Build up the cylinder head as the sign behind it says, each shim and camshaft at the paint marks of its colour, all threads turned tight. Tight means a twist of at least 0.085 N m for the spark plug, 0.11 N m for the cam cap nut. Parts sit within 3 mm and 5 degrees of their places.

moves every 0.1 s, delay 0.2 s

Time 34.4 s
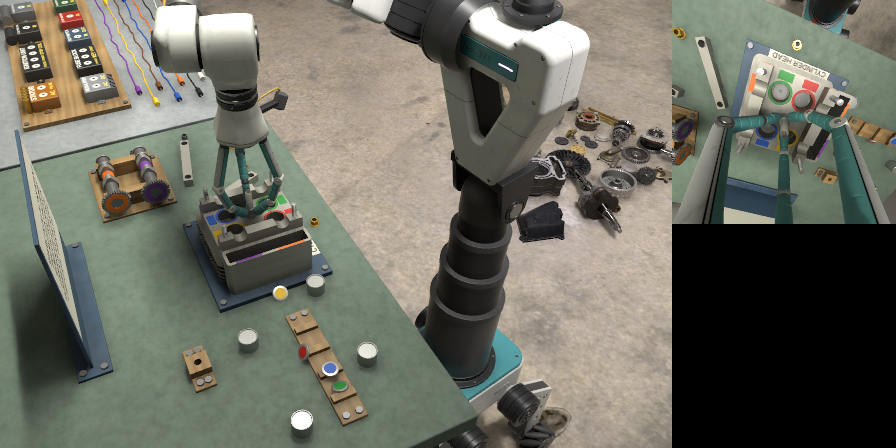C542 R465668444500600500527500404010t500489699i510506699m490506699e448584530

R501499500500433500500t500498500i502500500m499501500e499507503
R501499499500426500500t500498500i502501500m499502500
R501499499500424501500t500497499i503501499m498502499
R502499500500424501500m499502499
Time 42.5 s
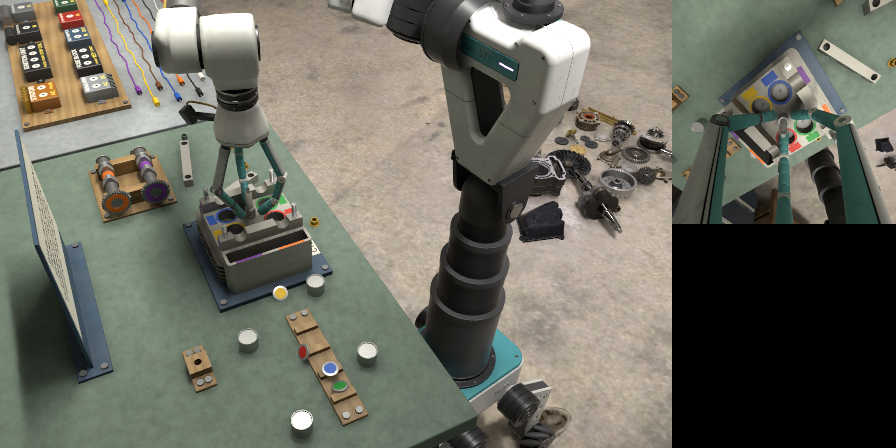C542 R465668444500600500558500582024t500482700i516509700m484510699e446591530

R502499500500424500500e500505503
R501499500500424500500
R501499500500424500500
R502499500500425500500
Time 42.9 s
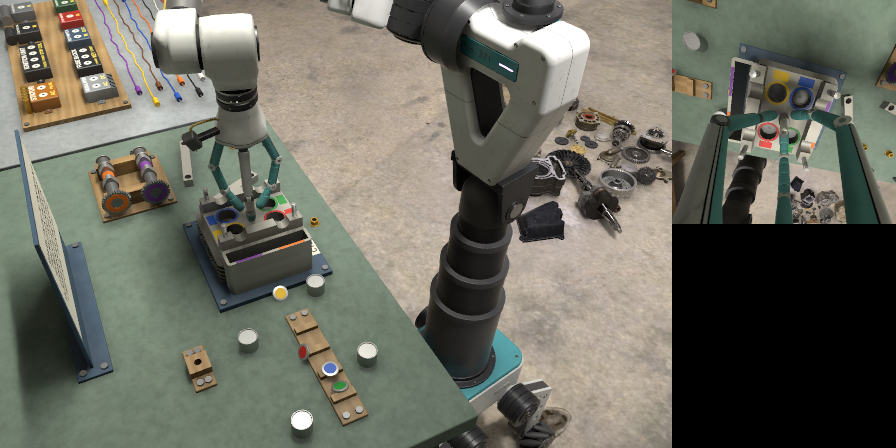C542 R465668444500600500473500596024t500482700i516509700m484510699e446593530

R502499500500425500500e500506504
R502499499500425500500
R502499500500424500500
R501499499500424500500e500505503
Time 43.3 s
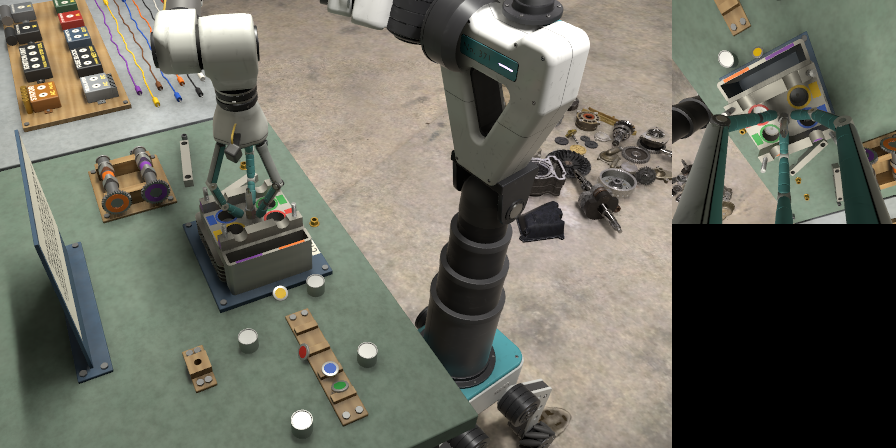C542 R465668444500600500409500541024t500482700i516509700m484510699e446595530

R501499500500424500500
R501499500500429500500
R502500500500449500500
R501499499
